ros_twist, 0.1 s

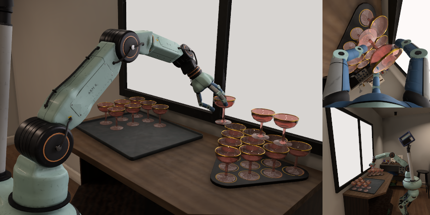R 695 -55 225, 40 -50 -77, 48 -60 64, 80, tips 0 -32 147, 50 27 148, -47 27 148. Base. Camera -383 -818 581, 67 69 -28, 72 -70 2

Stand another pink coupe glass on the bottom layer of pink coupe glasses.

twist: {linear: {x: 0.074, y: -0.142, z: -0.009}, angular: {x: 0.00, y: 0.00, z: 0.00}}
gripper: {position: 0.065}
thumb: {thumb_x: 0.000, thumb_y: 0.000, thumb_z: 0.000}
index: {index_x: 0.000, index_y: 0.000, index_z: 0.000}
middle: {middle_x: 0.000, middle_y: 0.000, middle_z: 0.000}
cmd_vel: {linear: {x: 0.000, y: 0.000}, angular: {z: 0.00}}
